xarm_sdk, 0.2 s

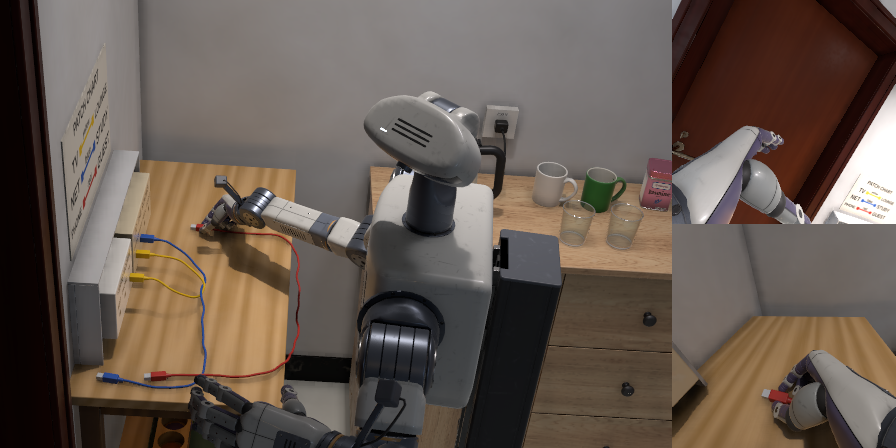R 557 -692 15, 66 4 -75, 6 -100 1, 5, tips 15 33 124, 15 61 125, 7 44 74, -10 40 66, -22 39 60. L 249 392 535, 53 -82 -24, -84 -45 -32, 96, tips 15 12 123, 21 -106 124, 4 -106 125, -13 -107 122, -28 -104 102. Camera 80 1331 1421, 7 -83 -55, -99 -13 8
right.set_servo_cartesian([557.5, -692.3, 15.4, 179.4, -41.7, 3.9])
right.set_gripper_position(41)
right.move_thumb(15.0, 32.6, 124.3)
right.move_index(15.5, 60.7, 125.4)
right.move_middle(6.6, 43.7, 73.7)
right.move_ring(-10.0, 40.1, 66.5)
right.move_little(-21.5, 39.0, 60.1)
left.set_servo_cartesian([249.1, 392.1, 535.0, -126.9, -66.6, -112.6])
left.set_gripper_position(850)
left.move_thumb(15.0, 12.0, 123.1)
left.move_index(21.1, -105.7, 124.2)
left.move_middle(4.0, -106.2, 125.3)
left.move_ring(-12.6, -106.9, 121.5)
left.move_little(-28.2, -104.4, 102.2)

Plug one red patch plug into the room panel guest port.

right.set_servo_cartesian([557.4, -692.2, 15.9, 179.5, -41.7, 3.9])
right.set_gripper_position(15)
right.move_thumb(15.5, 36.0, 123.3)
right.move_index(15.9, 58.3, 124.9)
right.move_middle(6.6, 43.7, 73.8)
right.move_ring(-10.0, 40.1, 66.6)
right.move_little(-20.9, 38.7, 59.8)
left.set_servo_cartesian([248.9, 392.1, 535.0, -126.9, -66.6, -112.5])
left.move_index(21.1, -105.6, 124.2)
